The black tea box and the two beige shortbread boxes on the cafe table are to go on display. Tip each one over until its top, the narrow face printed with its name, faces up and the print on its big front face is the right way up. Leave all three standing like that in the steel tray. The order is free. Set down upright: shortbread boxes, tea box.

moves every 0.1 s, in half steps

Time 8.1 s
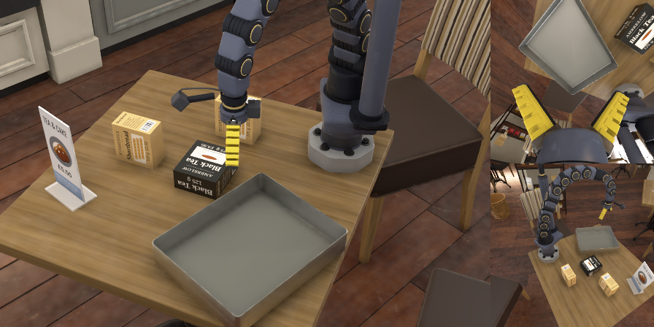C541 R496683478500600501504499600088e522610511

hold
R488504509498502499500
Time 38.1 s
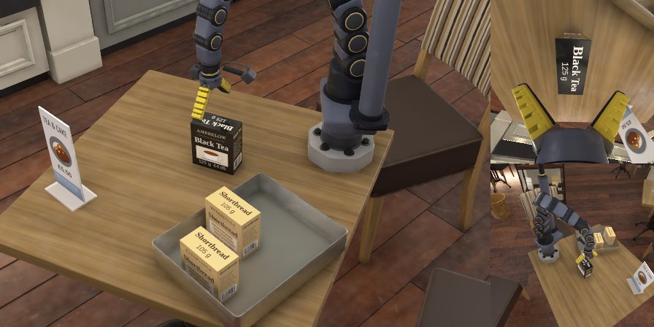C541 R484716553502600500456501410088e502626575

R516528492502488507500
R507520498
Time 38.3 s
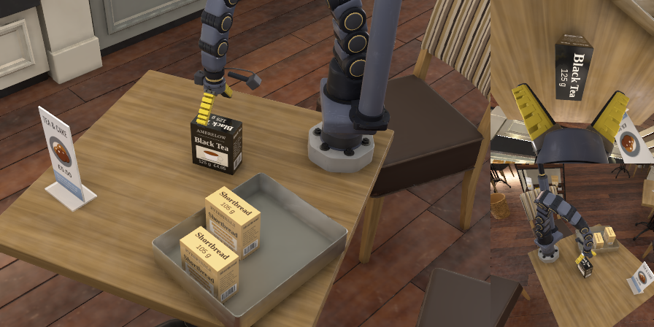C541 R485719553500600501459501409088e502626572

hold
hold
hold
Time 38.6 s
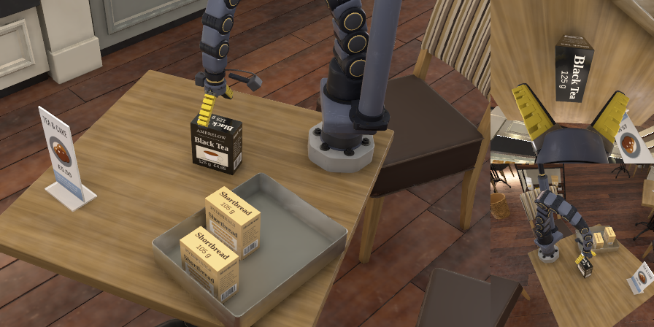C541 R485719553500600501459501409088e501627571

R500522500
R500546500
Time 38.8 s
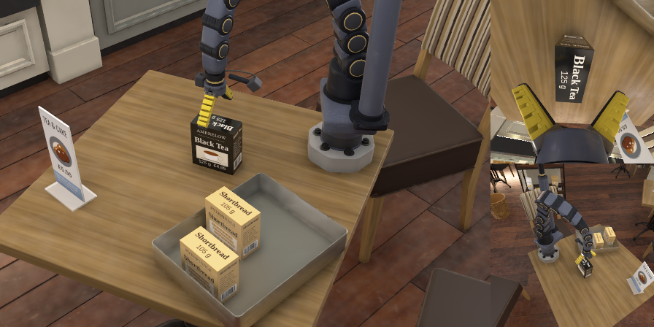C541 R485721553500600501459501409088e500628570

R500556500500502500500
R499552502
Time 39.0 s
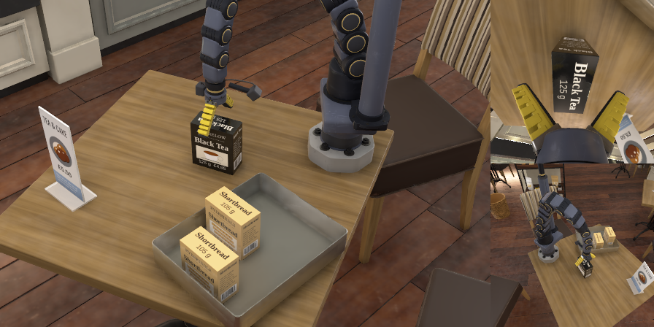C541 R485727553500600501458501409088e497631567

R499544502
R499532502
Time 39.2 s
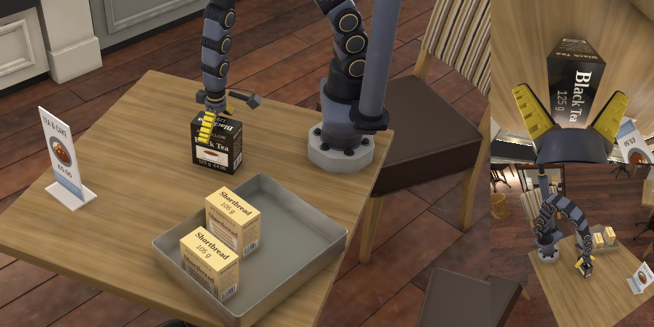C541 R485732553500600501458501409088e494635565

R499516502
hold
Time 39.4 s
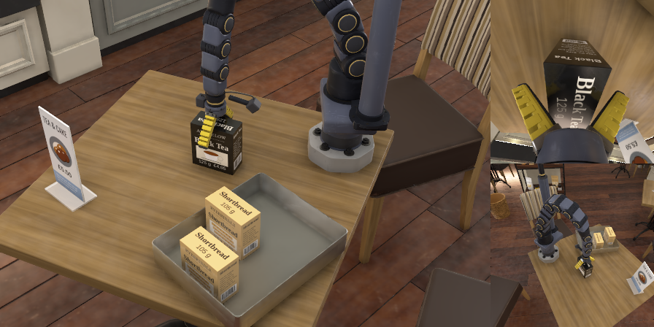C541 R485734553500600501458501409088e493637563

hold
hold
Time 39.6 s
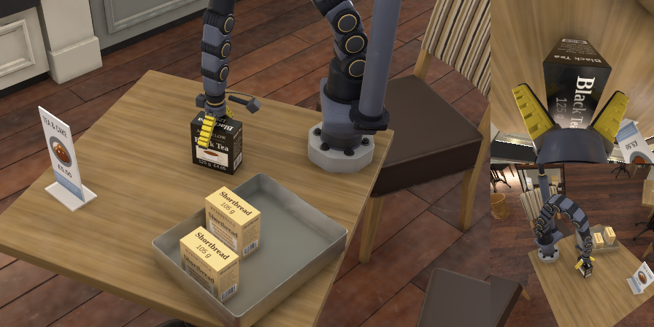C541 R485734553500600501458501409088e493637563

R500500500500500500460
R500500500500500500460
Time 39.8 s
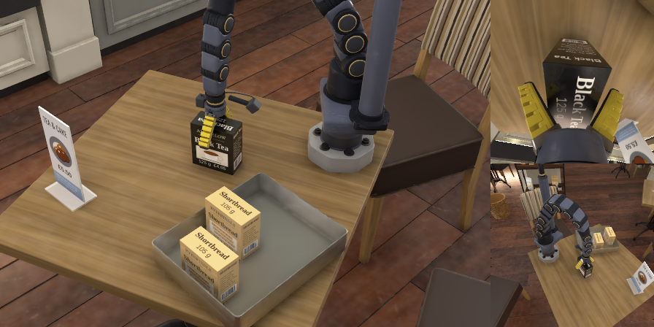C541 R485734553500600501458501409073e493637563

R501500498500500500460
R500500500500500500490
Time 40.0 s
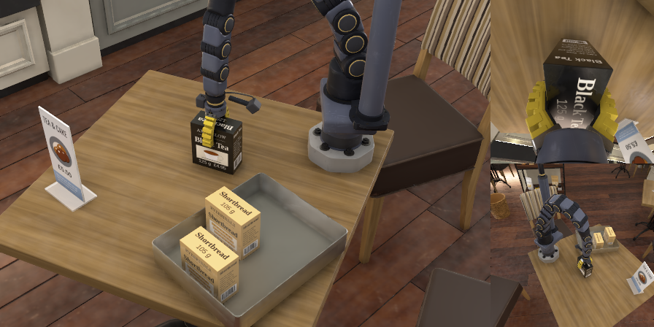C541 R485734553500600501458501409057e493637563

R500500500500500500490
R500498500500500500490
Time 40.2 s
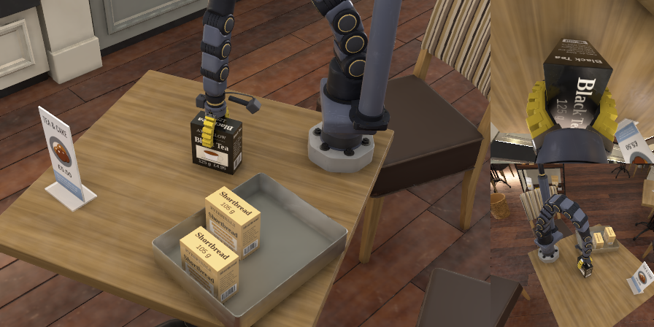C541 R485734553500600501458501409058e492637563

R500498500500500500490
R500498500500500500490
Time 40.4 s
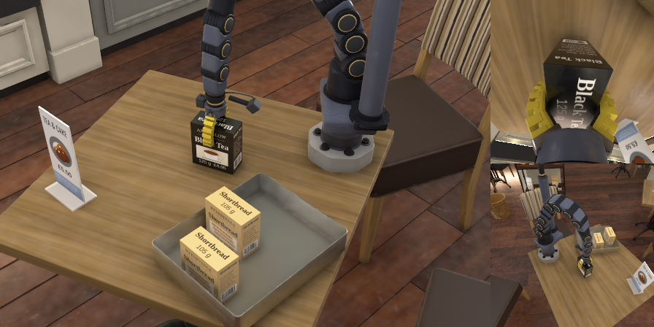C541 R485734553500600501458501409057e493637563

R500500500500500500490
R500500500500500500490
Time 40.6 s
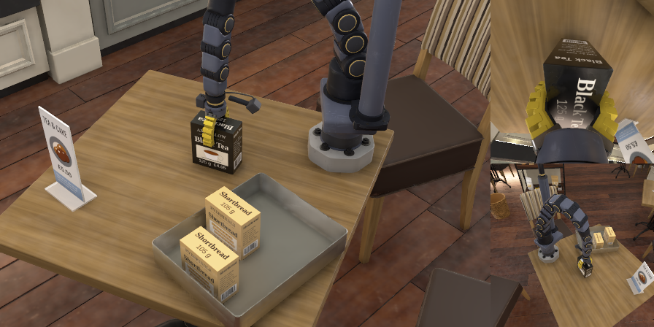C541 R485734553500600501458501409055e493637563

hold
hold
R501478498
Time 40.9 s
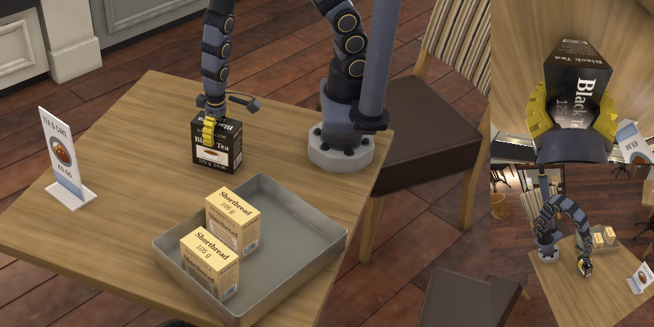C541 R485734553500600501458501409055e492637563

R501456496
R503432490500502500500
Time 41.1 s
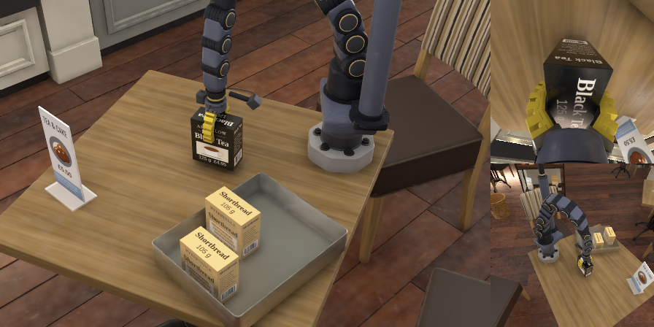C541 R486729553500600501458501409055e495633565

R506418479500504500500
R517420458500508500500
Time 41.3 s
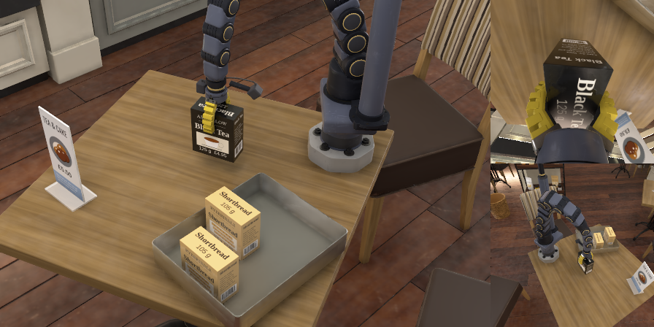C541 R486721551500600501456500410055e500627568

R525430436500512500500
R536452417500518500500
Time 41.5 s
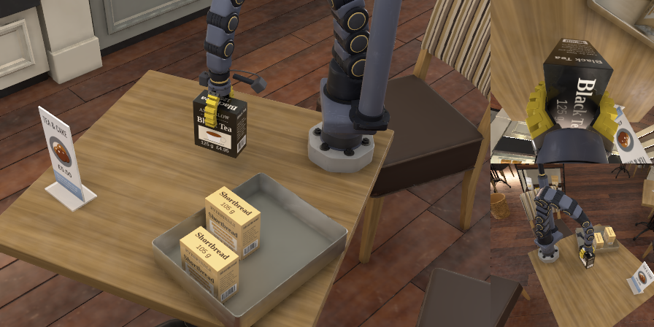C541 R489713544499600501452500412055e505622565

R544474408500520497500
R552482407498520499500
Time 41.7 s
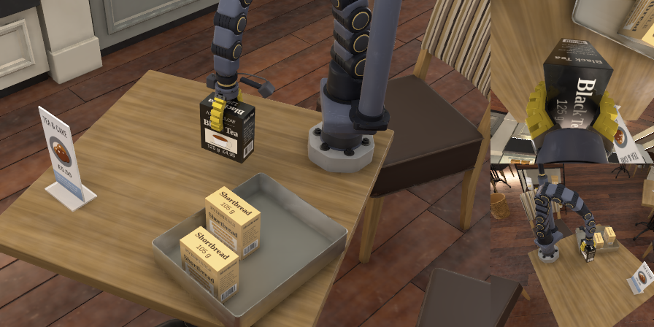C541 R493710534500600501446501416055e508619556

R558484409498520499500
R565486416500522500500
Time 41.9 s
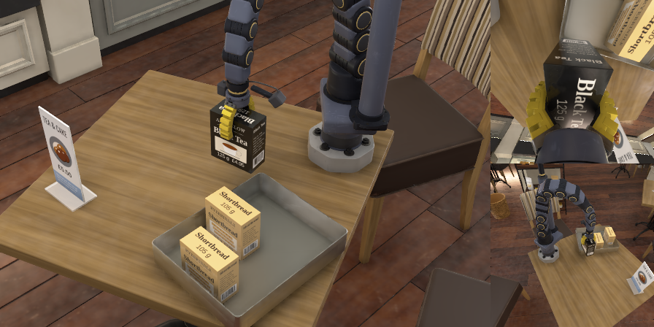C541 R499708524500600501440501420055e512617548

R568492421500522500500
R567518430500518500500
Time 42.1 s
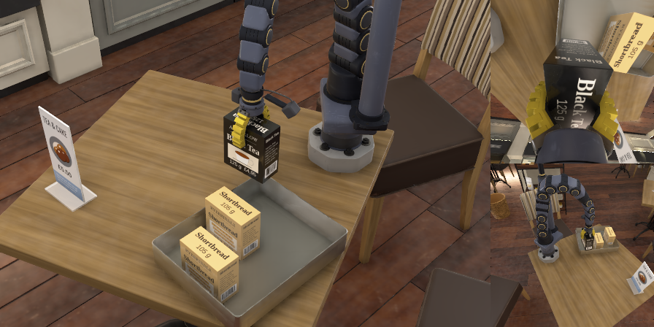C541 R507707516500600501433500426055e517616539

R559548444498516499500
R540568463498510499500
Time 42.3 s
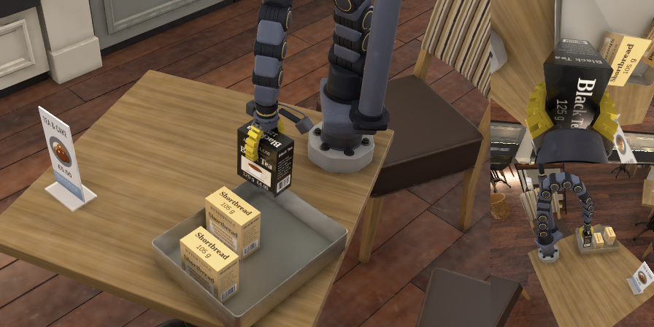C541 R513712509500600501429500430055e520618529

R520572483500506500500
R508562496
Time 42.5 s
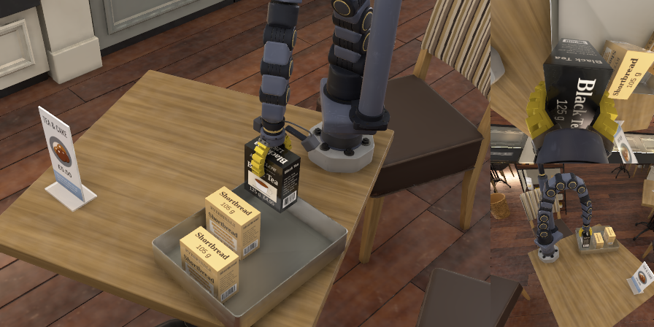C541 R516720507500600501427501431055e520624522

R503544500
R500522500
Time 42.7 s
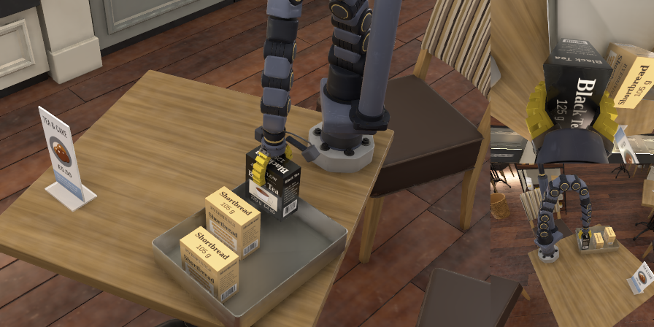C541 R516725507500600501427500432055e519628518

R500506500
hold
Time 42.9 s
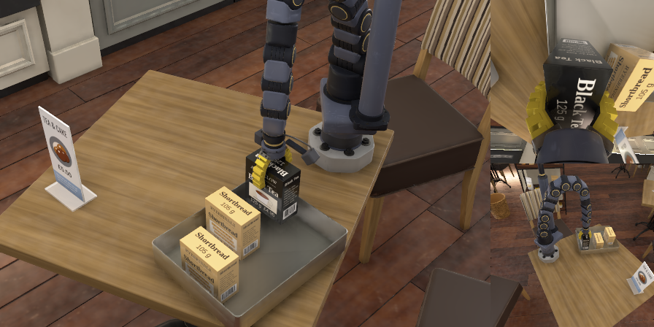C541 R516726507500600501427500432055e519628517

hold
R500512500503500500500
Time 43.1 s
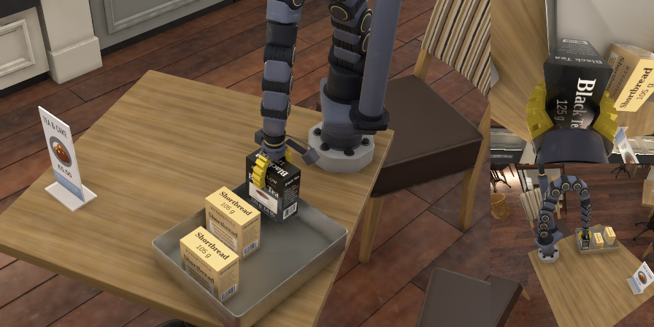C541 R516726507500600501427500432055e519628517

R500524500507500500500
R502528501509500502500
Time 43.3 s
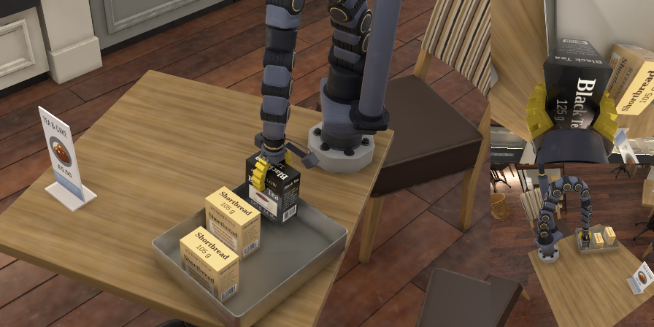C541 R516729507500600503427502432055e519631515

R502524501506500502500
R502518501
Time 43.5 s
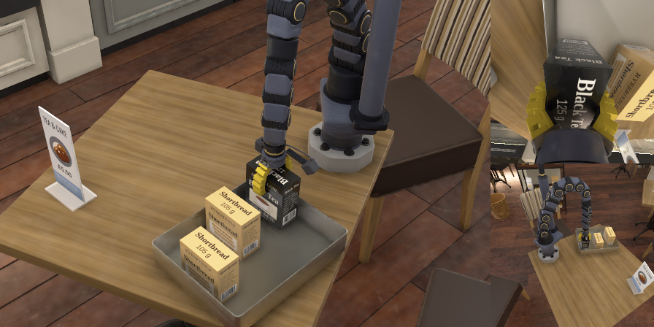C541 R516731507499600506427503432055e519633511

R500512500502500501500
R501506498
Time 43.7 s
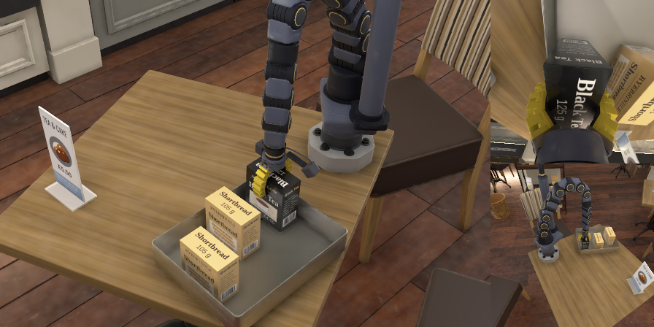C541 R516733507499600506427503432055e520634510

hold
hold
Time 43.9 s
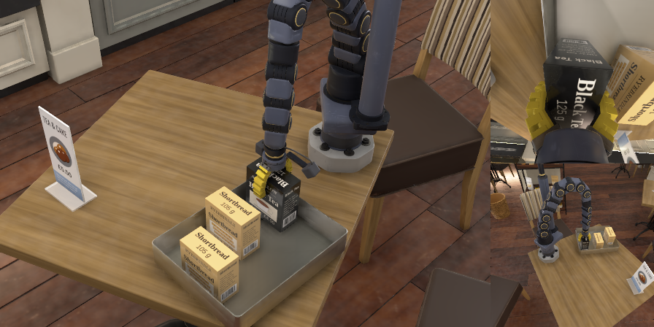C541 R516733507499600506427503432055e520634510

hold
R500500500
hold
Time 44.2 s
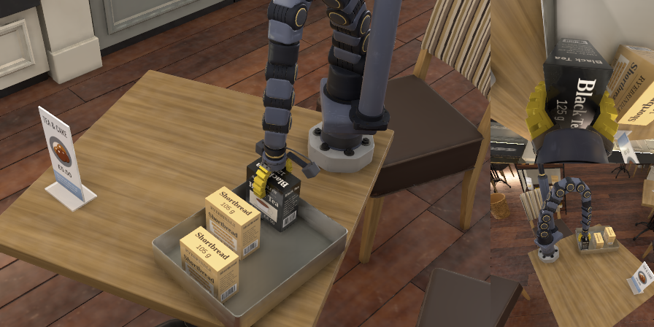C541 R516733507499600506427503432055e520634510

hold
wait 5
R500500500500500500526
